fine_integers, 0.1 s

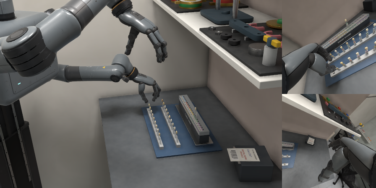R 495 94 470, 0 0 -100, 100 0 0, 96, tips 17 -13 122, 29 106 123, 6 107 125, -18 107 121. L 335 481 100, 9 5 -99, -81 -58 -10, 24, tips 23 -30 124, 25 -65 124, 6 -76 125, -15 -76 121. Base. Camera 890 -783 804, -38 81 -44, 91 41 -4
49515,9446,46994,-22212,-22212,3,9600,1684,-1270,12194,2906,10596,12349,560,10699,12461,-1797,10679,12108,33527,48140,10040,-27108,14019,-850,2388,2321,-2988,12379,2512,-6455,12417,560,-7597,12455,-1518,-7583,12068,0,0,0

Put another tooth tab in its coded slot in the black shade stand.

49620,9463,46957,-22213,-22211,5,9600,1682,-1267,12195,2905,10593,12350,560,10697,12462,-1797,10676,12109,33240,48142,9910,-27139,14018,-805,2379,2300,-2931,12384,2470,-6486,12430,560,-7600,12427,-1548,-7564,12066,-3,0,-1
